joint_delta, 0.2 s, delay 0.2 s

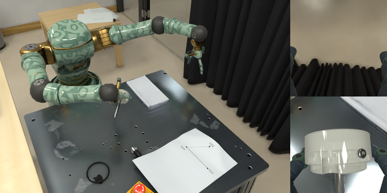R joints 112 11 -84 68 134 -87 9, 452 87 64, -53 49 -69, 66 75 2, 55, tips 0 -34 96, 0 32 97. L joints -33 103 64 73 95 -100 -6, 436 475 70, 1 0 -100, -100 2 -1, 83, tips 0 50 96, 0 -49 97. Torso joints 18. Camera 1238 -247 761, -67 38 -63, 50 87 0

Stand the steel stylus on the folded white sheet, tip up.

R619320457368380383325485t500539486i500449469 L501500501501500499501500t500501500i500499500
